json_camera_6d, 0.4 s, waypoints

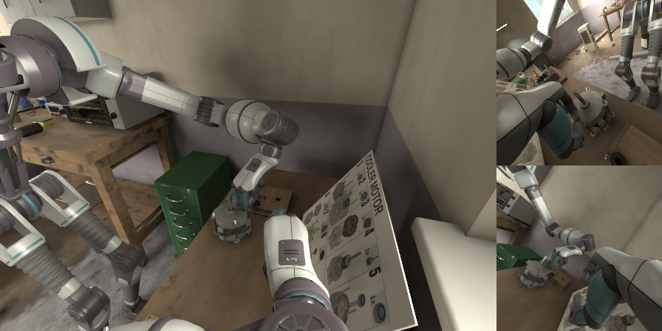R 62 165 438, 10 42 90, 7 -91 41, 19, tips 24 31 133, 25 86 135, 8 54 93. L 3 125 685, 4 86 50, 67 -40 63, 0, tips 24 -46 133, 27 -70 135, 9 -56 79. Base. Camera 535, -4 -86 -51
{"right": {"position": [0.062, 0.165, 0.438], "rotation": [-0.992, -0.022, 0.126, 0.073, -0.907, 0.415], "gripper": 0.019, "thumb": [0.024, 0.031, 0.133], "index": [0.025, 0.086, 0.135], "middle": [0.008, 0.054, 0.093]}, "left": {"position": [0.003, 0.125, 0.685], "rotation": [-0.739, -0.315, 0.595, 0.672, -0.396, 0.626], "gripper": 0.000, "thumb": [0.024, -0.046, 0.133], "index": [0.027, -0.070, 0.135], "middle": [0.009, -0.056, 0.079]}, "base": [0.000, 0.000, 0.000]}

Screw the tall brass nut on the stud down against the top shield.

{"right": {"position": [0.062, 0.165, 0.438], "rotation": [-0.992, -0.022, 0.126, 0.072, -0.907, 0.415], "gripper": 0.019, "thumb": [0.024, 0.030, 0.133], "index": [0.025, 0.086, 0.135], "middle": [0.008, 0.055, 0.093]}, "left": {"position": [0.005, 0.124, 0.692], "rotation": [-0.989, -0.035, 0.140, 0.138, -0.511, 0.848], "gripper": 0.001, "thumb": [0.024, -0.042, 0.133], "index": [0.027, -0.074, 0.135], "middle": [0.009, -0.055, 0.080]}, "base": [0.001, 0.000, 0.000]}
